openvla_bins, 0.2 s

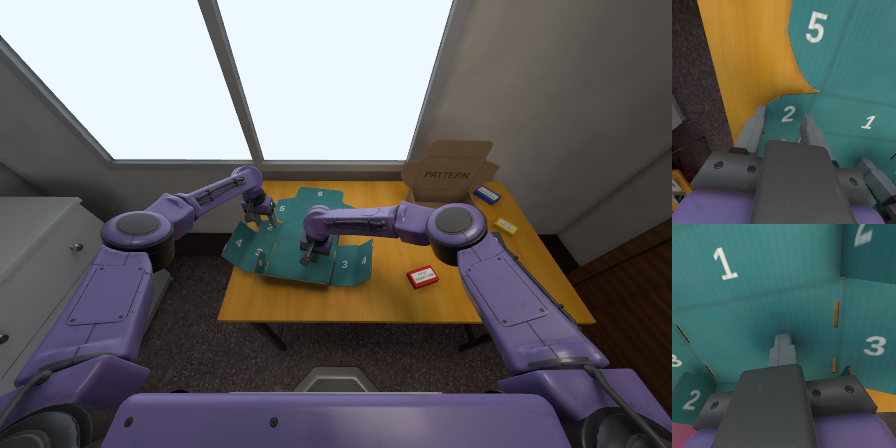R -74 116 776, -14 59 80, 98 21 1, 0. L -259 -4 839, 5 62 78, 99 8 -13, 52. Base. Head 0 52. Camera 1456, 0 -62 -79

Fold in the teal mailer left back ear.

128 128 128 128 128 128 0 142 120 115 128 128 128 137 128 128 128 128 128
